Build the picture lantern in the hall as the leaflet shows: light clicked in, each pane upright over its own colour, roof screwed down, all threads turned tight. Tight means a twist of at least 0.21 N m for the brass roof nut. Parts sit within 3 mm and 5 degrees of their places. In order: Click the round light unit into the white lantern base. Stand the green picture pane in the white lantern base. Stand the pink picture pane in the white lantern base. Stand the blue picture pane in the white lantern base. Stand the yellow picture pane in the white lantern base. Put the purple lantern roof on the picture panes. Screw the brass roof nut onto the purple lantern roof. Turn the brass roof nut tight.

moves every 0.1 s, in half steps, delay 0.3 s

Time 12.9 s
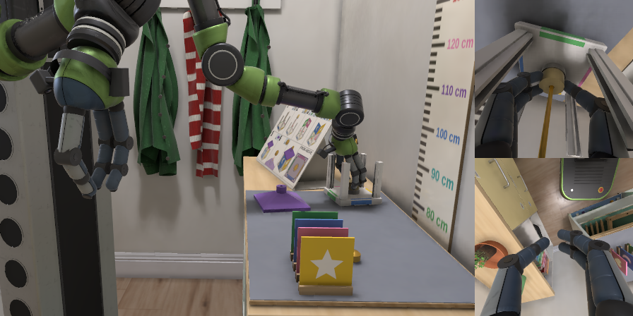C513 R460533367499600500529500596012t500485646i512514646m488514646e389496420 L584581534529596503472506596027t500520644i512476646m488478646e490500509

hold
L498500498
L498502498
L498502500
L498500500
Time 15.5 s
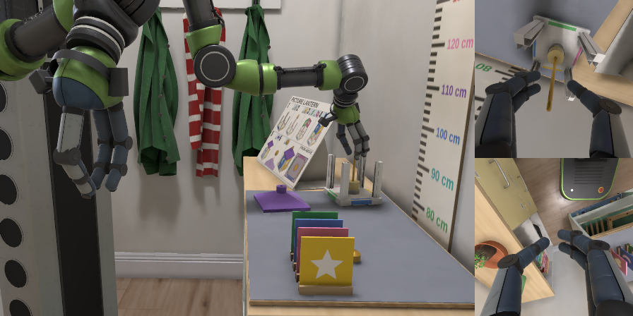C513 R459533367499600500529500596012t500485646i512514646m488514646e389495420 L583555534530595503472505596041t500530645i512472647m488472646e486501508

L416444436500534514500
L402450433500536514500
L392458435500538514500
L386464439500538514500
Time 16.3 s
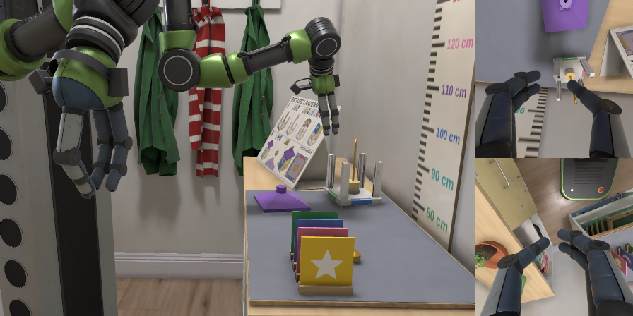C513 R459533367499600500529500596012t500485646i512514646m488514646e389496420 L555538515516599496508502600041t500530645i512472647m488472646e462503507

L379482475504536512500
L388486483504532512500
L404492491504528510500
L422496498504522508500
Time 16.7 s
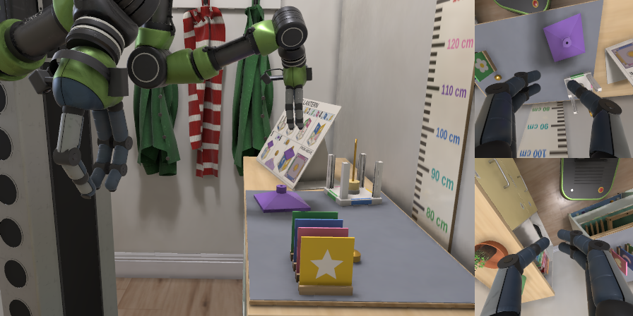C513 R459533367499600500529500596012t500485646i512514646m488514646e389496420 L533534509507600497530501596041t500530645i512472647m488472646e443501511

L444502501502516506500
L462504501502512504500
L480504501
hold
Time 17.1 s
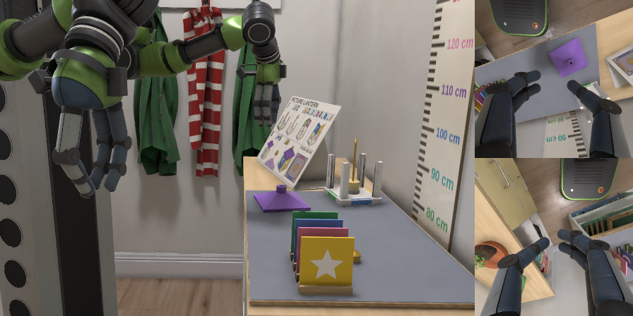C513 R459533367500600500529500596012t500485646i512514646m488514646e389496420 L518533508502600499543500590041t500530645i512472647m488472646e430496517

hold
hold
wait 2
L500502498
hold
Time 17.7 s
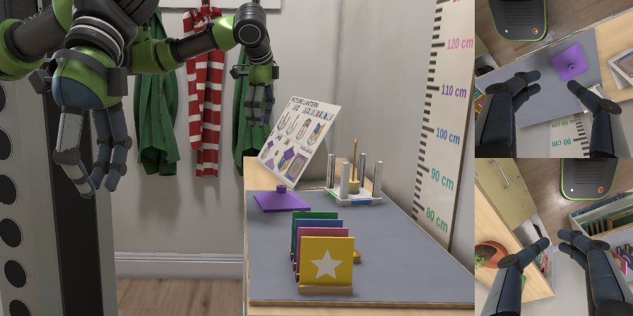C513 R459533367500600500529500596012t500485646i512514646m488514646e389495420 L516533508501600500546500589041t500530645i512472647m488472646e427495518

hold
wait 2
B500506505
B499517514
B497529523
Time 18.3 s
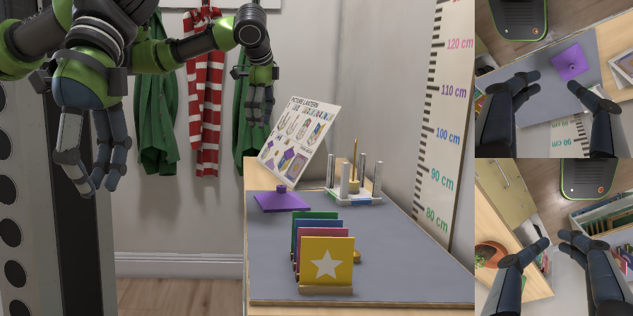C513 R459533367500600500529500596012t500485646i512514646m488514646e389495420 L516534508501600500546500589041t500530645i512472647m488472646e427495518

L504504512 B496539532
B495548539
B494556545
B493560549
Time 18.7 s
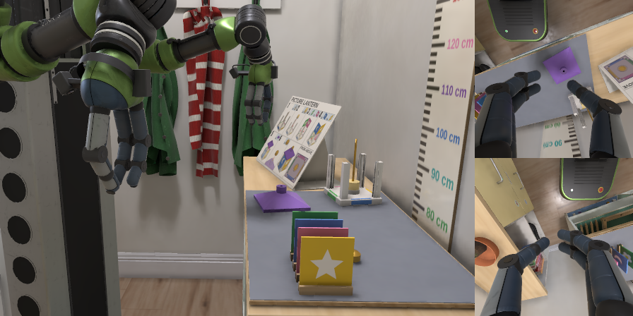C513 R468533379500600501523500597012t500485646i512514646m488514646e394495428 L516534523501600500540499592041t500530645i512472647m488472646e427495529

B492561550
B492561550
B493558548
B494553544
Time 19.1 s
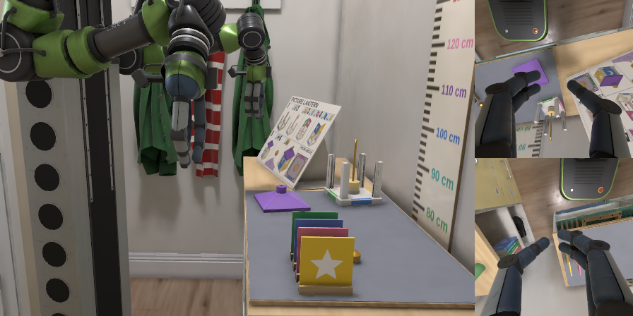C513 R486533412499600500509500600012t500485646i512514646m488514646e406496450 L513534562500600500526500596041t500530645i512472647m488472646e423495554

B495545537
B497536530
B498525521
B499514511
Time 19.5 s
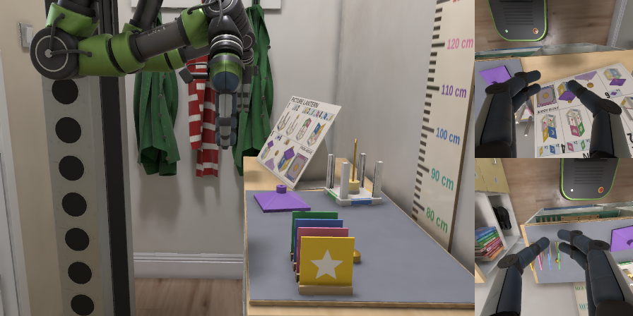C513 R497533444499600499495501600012t500485646i512514646m488514646e413496470 L504534596501600499513500599041t500530645i512472647m488472646e417495575

hold
hold
L500498496
hold
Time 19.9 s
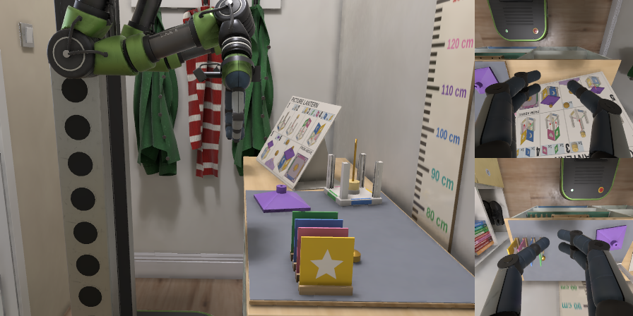C513 R500533454500600500491500600012t500485646i512514646m488514646e415496477 L500534606501600500509500600041t500530645i512472647m488472646e414495582

hold
hold
R512498498500500498500
R530500487502502496500
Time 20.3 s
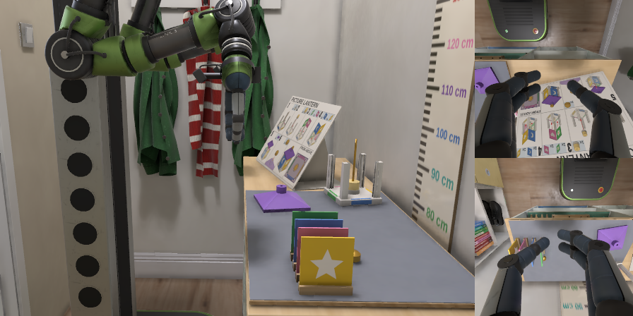C513 R500533453499600500491500600012t500485646i512514646m488514646e415495476 L500534604501600500509500600041t500530645i512472647m488472646e414495581

R553516477502504494500
R571534468502504492500
R585552466502504490500
R589562464502504488500
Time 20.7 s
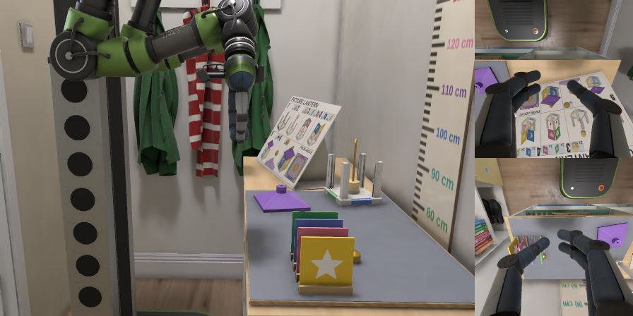C513 R505534452502600501492500600012t500485646i512514646m488514646e419497477 L500534605501600500509500600041t500530645i512472647m488472646e414495582

R587570466502506486500
R581574468504506486500
R571572470502506486500
R561568474502504488500
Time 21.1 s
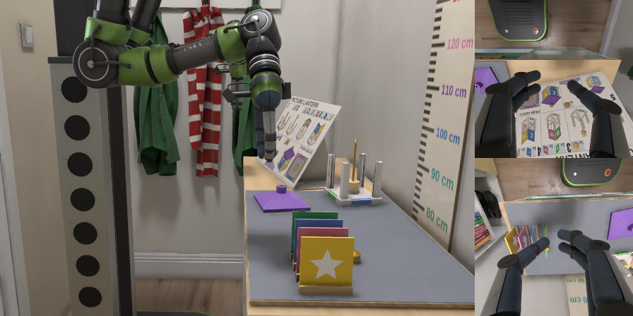C513 R520544445508600502495498600012t500485646i512514646m488514646e431501478 L501534605501600500509500600041t500530645i512472647m488472646e414495582

R548562481502504490500
R534554487502502492500
R520542491500502494500
R510528496
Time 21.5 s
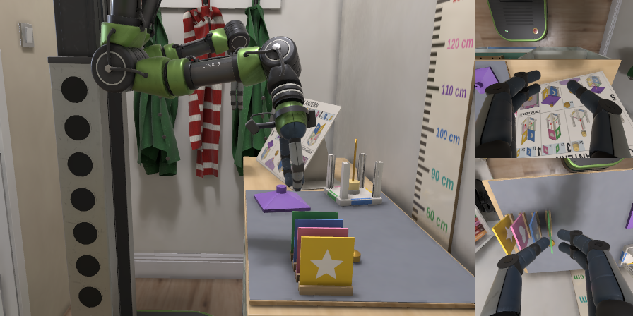C513 R532556441514599503498497600012t500485646i512514646m488514646e440502477 L501534605501600500509500600041t500530645i512472647m488472646e414495582

R502516498
R498506500500500498500
hold
hold
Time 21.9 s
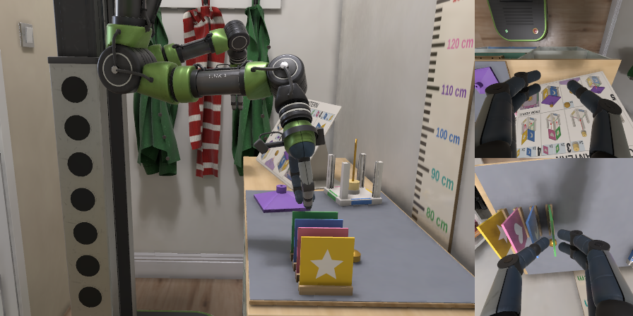C513 R535563440517599503499497600012t500485646i512514646m488514646e442503477 L501534605501600500509500600041t500530645i512472647m488472646e414495582

R500516500
R502534500498500500500
R502540500
R500532500
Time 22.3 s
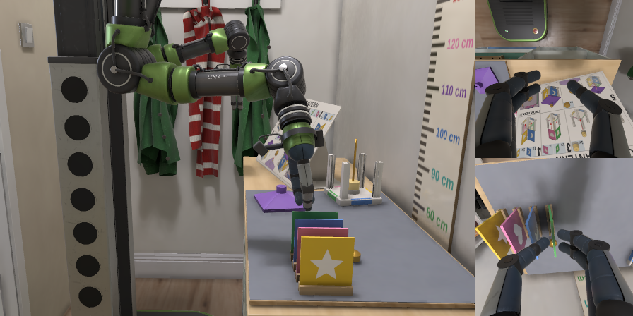C513 R535563440517598503499497600012t500485646i512514646m488514646e441503477 L501534605501600500509500600041t500530645i512472647m488472646e414495582

R500518498
R498508498
hold
hold
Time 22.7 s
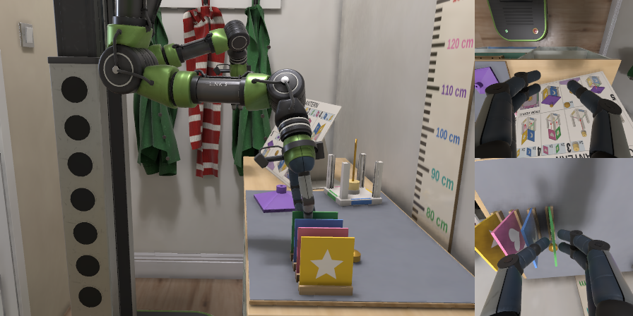C513 R535569440517598503499498600012t500485646i512514646m488514646e442503476 L501534605501600500509500600041t500530645i512472647m488472646e414495582

Rt500504500i500496500m500496500
Rt500505500
Rt500505500i500495500m500496500
Rt500505500i500495500m500495500
Rt500505500i500495500
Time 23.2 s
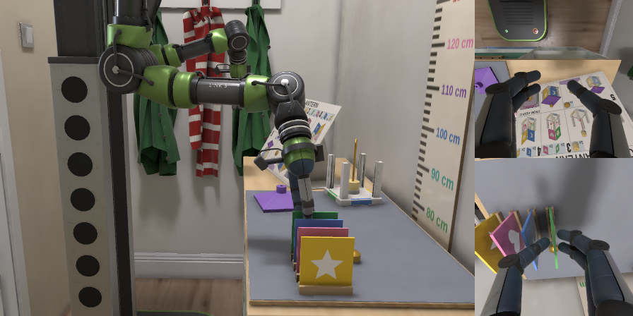C513 R535570439517598503499498600007t500487646i512512646m488512646e442503476 L501534605501600500509500600041t500530645i512472647m488472646e414495582

Rt500501500i500498500m500495500
Rt500506497i500496498m500496498
Rt500515492i500489495m500489495
Rt500524486i500482491m500483491
Rt500525485i500481490m500481490
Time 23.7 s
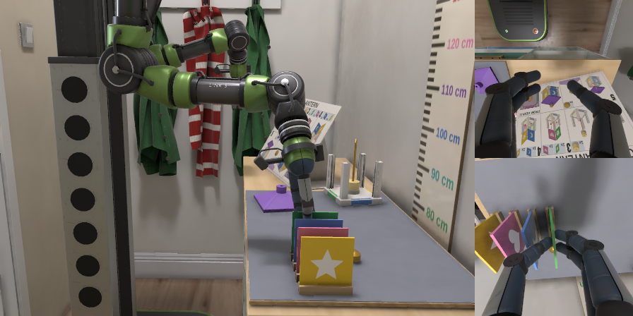C513 R535570439517598503499498600001t500490646i512509647m488508647e442503476 L501534605501600500509500600041t500530645i512472647m488472646e414495582

R500496502i500480490
R498480502
R500458502500498498500
R500438506500490498500m500481490
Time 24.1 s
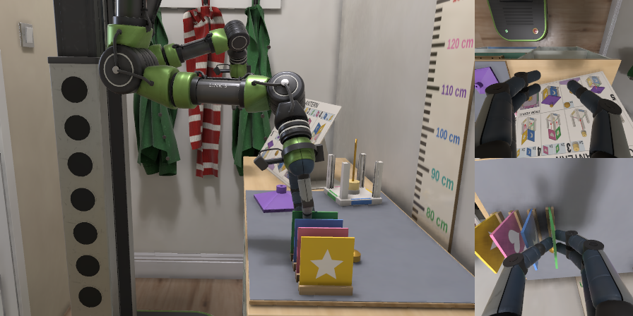C513 R535570439517598503499498600000t500493644i512508646m488508646e442503476 L501534605501600500509500600041t500530645i512472647m488472646e414495582

R502426512500478500500
R509418526502466500500
R517412540502460500500
R523414555502456500500
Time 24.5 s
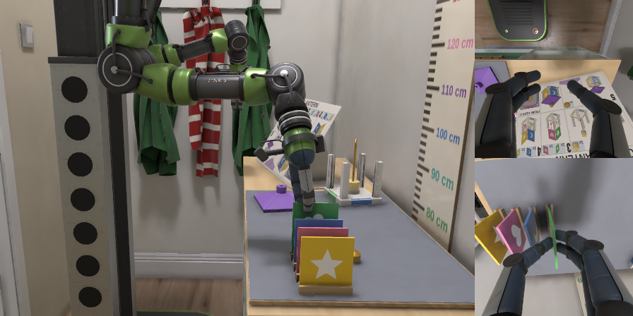C513 R535562440518598503495498600000t500493644i512508646m488508646e441503477 L501534605501600500509500600041t500530645i512472647m488472646e414495582

R528420567502454500500
R532428575502454500500
R534432579502454500500
R534438583502454500500
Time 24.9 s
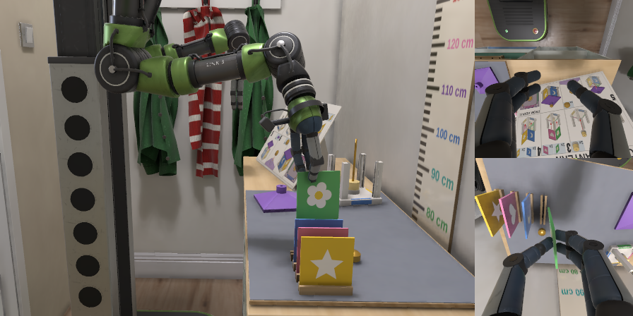C513 R538547448516598508471497596000t500493644i512508646m488508646e440503476 L501534605501600500509500600041t500530645i512472647m488472646e414495582

R536444585502454500500
R536450587502454500500
R538454591504454502500
R538458593504456502500t500523487i500480490
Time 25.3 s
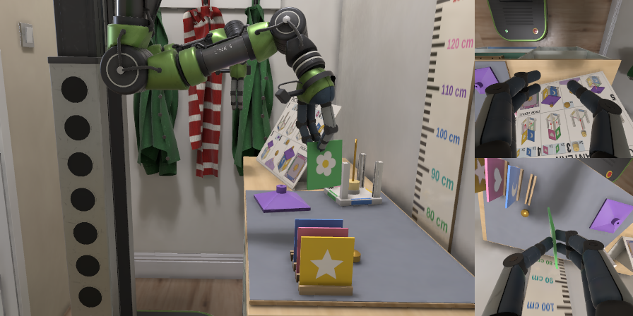C513 R544536462513598512446497584000t500493644i512508646m488508646e445503474 L501534605501600500509500600041t500530645i512472647m488472646e414495582

R540462595502456502500
R540466595502454500500
R541468597502454500500
R541474597502454500500
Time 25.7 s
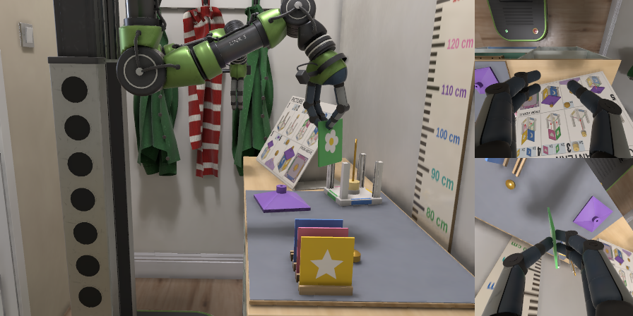C513 R551528478508598516425495566000t500493644i512507646m488507646e455503474 L501534605501600500509500600041t500530645i512472647m488472646e414495582

R541480599502454502500
R541486599504454502500
R541492599504454500500
R541500599502456500500
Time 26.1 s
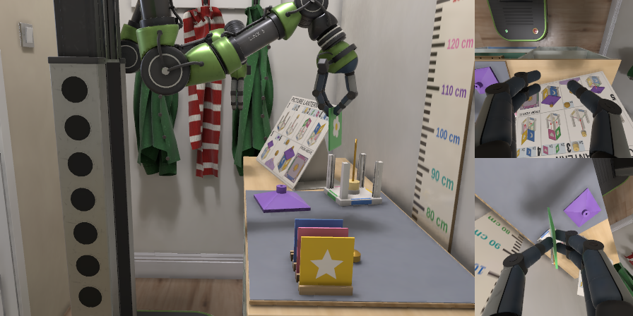C513 R559523495503598518410494543000t500493644i512507646m488507646e466502477 L501534605501600500509500600041t500530645i512472647m488472646e414495582

R539512597502456500500
R536528591502456500500
R532542581502458500500
R524552561502462500500
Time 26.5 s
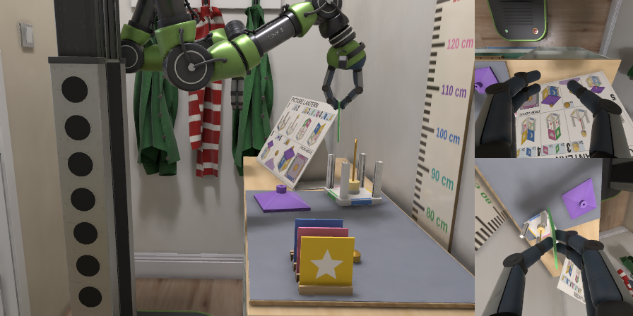C513 R566523513496598519402493516000t500493644i512507646m488507646e477500482 L501534605501600500509500600041t500530645i512472647m488472646e414495582

R515554540502468500500
R506546518502478500500t500522487m500480489
R502534506502486500500
R500520500502492500500
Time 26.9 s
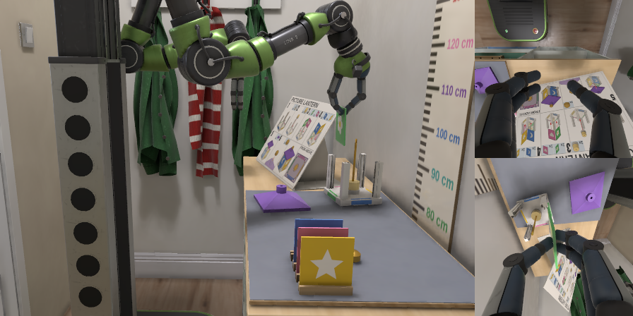C513 R572530526491598517401492491000t500493644i512507646m488507646e482498485 L501534605501600500509500600041t500530645i512472647m488472646e414495582

hold
R498504498500498498500
R498500498
hold
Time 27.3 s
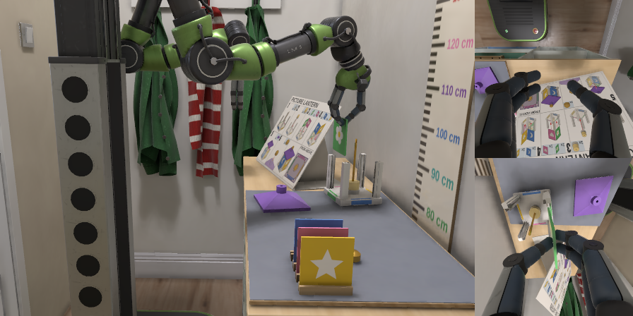C513 R572536528489598517402492482000t500493644i512507646m488507646e483498485 L501534605501600500509500600041t500530645i512472647m488472646e414495582

hold
hold
hold
R498498498
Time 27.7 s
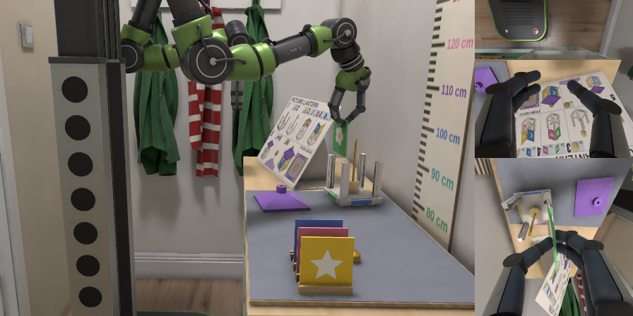C513 R573536528489598517402492482000t500493644i512507646m488507646e482498485 L501534605501600500509500600041t500530645i512472647m488472646e414495582

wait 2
R498506498498498504500
R498514498498498506500
R500522498498498506500
R500524498
R498530498
R498538498
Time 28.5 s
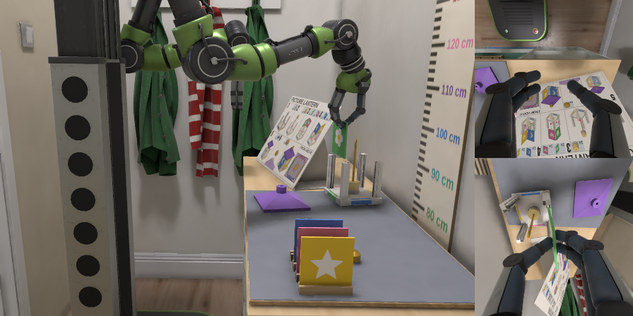C513 R573538528486598516402490481000t500493644i512507646m488507646e483498485 L501534605501600500509500600041t500530645i512472647m488472646e414495582

R496560498
R498576498
R498586500
R498582500
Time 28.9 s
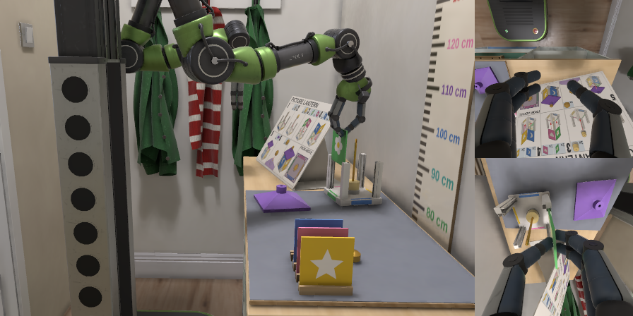C513 R573545527486598516403489481000t500493644i512507646m488507646e483498485 L501534605501600500509500600041t500530645i512472647m488472646e414495582

R498566500
R498550498
R498534498t500522488i500479489
R498524498
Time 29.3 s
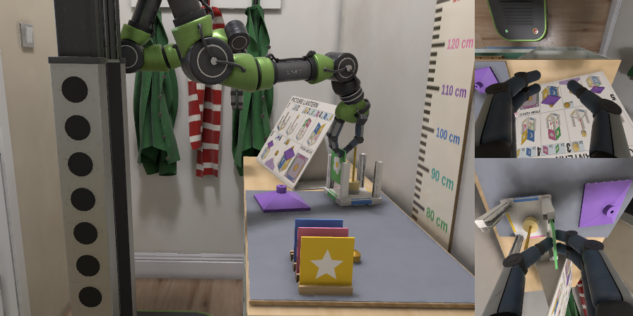C513 R573560527485598516403489481000t500493644i512507646m488507646e483498485 L501534605501600500509500600041t500530645i512472647m488472646e414495582

R498514500
hold
hold
hold
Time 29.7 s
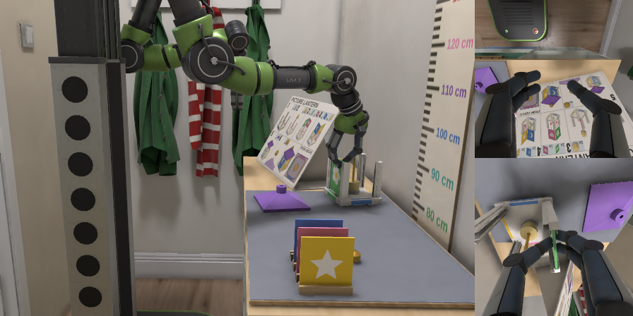C513 R573565527486598516403489481000t500493644i512507646m488507646e483498485 L501534605501600500509500600041t500530645i512472647m488472646e414495582

Rt500511495i500489495m500489495
Rt500499500i500499500m500499500
Rt500498500i500501500m500501500
Rt500498500i500503500m500503500
Rt500497500i500504500m500504500
Rt500497500
Rt500497500i500503500m500503500
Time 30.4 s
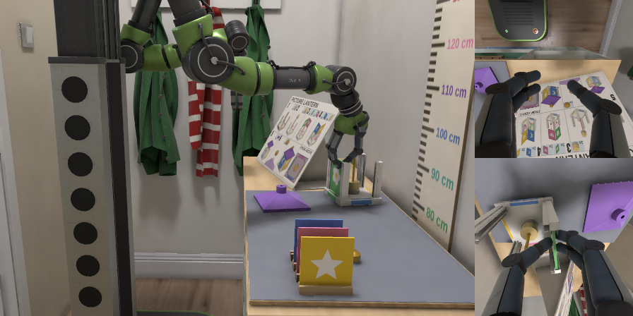C513 R573565527486598516403489481002t500490645i512509647m488509646e483498485 L501534605501600500509500600041t500530645i512472647m488472646e414495582

Rt500497500
hold
Ri500501500m500501500
R498486498
R498462498
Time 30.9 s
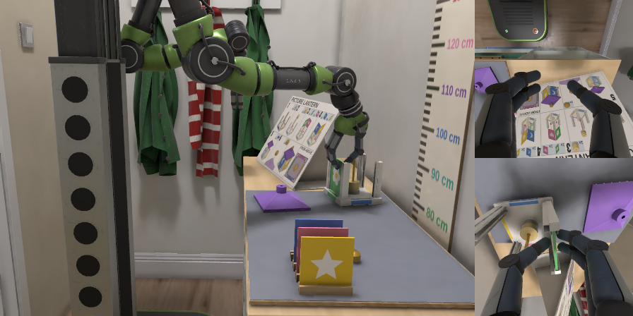C513 R573565528486598516403489481010t500486645i512513646m488513646e483498485 L501534605501600500509500600041t500530645i512472647m488472646e414495582

R496432494500510500500
R492404484500524500500t500499501
R485392466500536498500
R479392445500544498500
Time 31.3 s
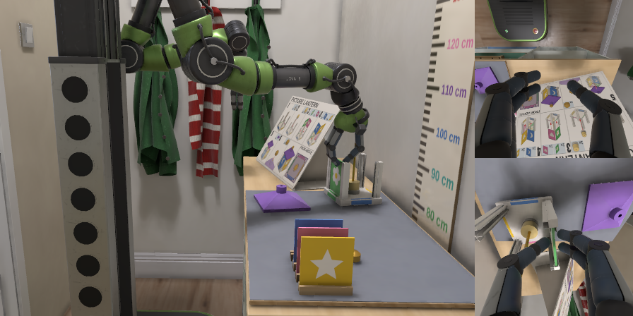C513 R573560527486598516402489482011t500485645i512514647m488514646e482498485 L501534605501600500509500600041t500530645i512472647m488472646e414495582

R470406423498546498500
R466422407498546500500
R461440395498546500500
R459454387500546500500
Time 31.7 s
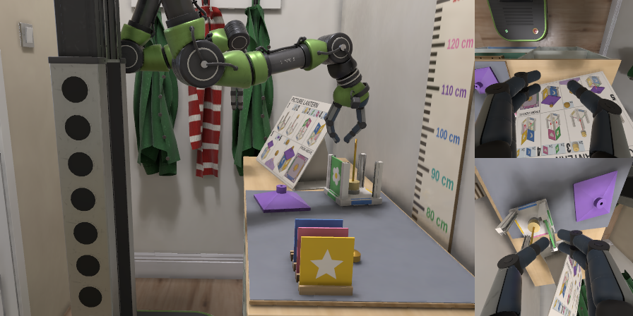C513 R570542519492598519401491506012t500484646i512514647m488514646e476500482 L501534605501600500509500600041t500530645i512472647m488472646e414495582

R455466381498546498500
R455476379498546498500
R453486379498546500500
R455494379498546500500
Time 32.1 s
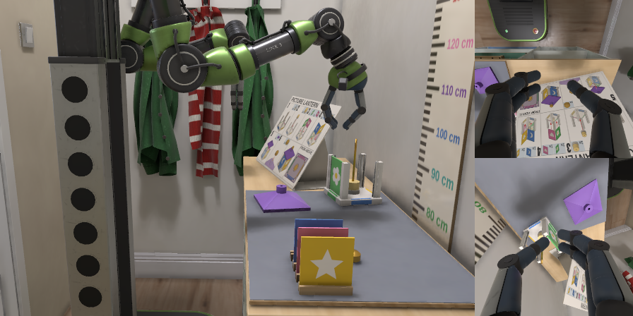C513 R563533500498598520406492533012t500484646i512514647m488514646e467502477 L501534605501600500509500600041t500530645i512472647m488472646e414495582

R455502379498546500500
R455508379496546498500
R455514379496546498500
R455520379496546500500
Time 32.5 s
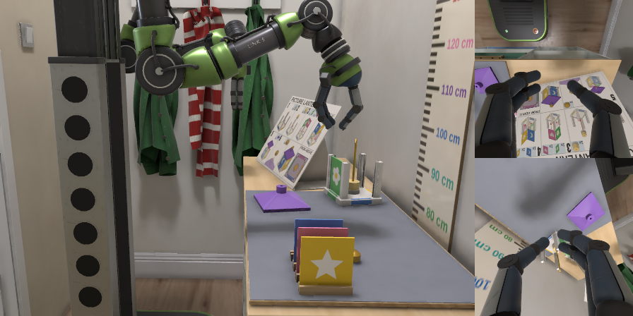C513 R556531479505598519419492558012t500484646i512514647m488514646e457503474 L501534605501600500509500600041t500530645i512472647m488472646e414495582

R455524381496546500500
R457530383496544500500
R457536385496544498500
R459544387496546498500
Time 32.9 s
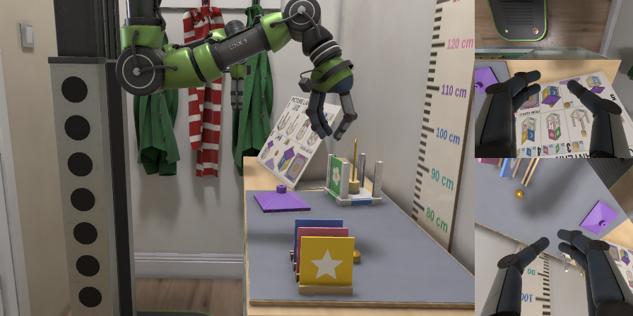C513 R548534458510598516438494578012t500484646i512514647m488514646e450503474 L501534605501600500509500600041t500530645i512472647m488472646e414495582

R459552391496546500500
R459560395496546500500
R463568403496544500500
R468574415496542500500
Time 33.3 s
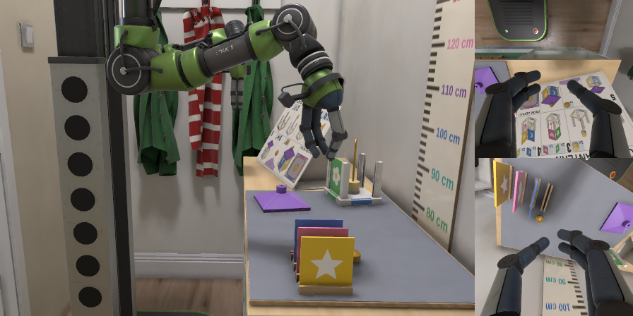C513 R541541438515598512461495592012t500484646i512514647m488514646e447503476 L501534605501600500509500600041t500530645i512472647m488472646e414495582

R476576435496538500500
R483570454496532500500
R489560474498524500500
R494544488498516500500
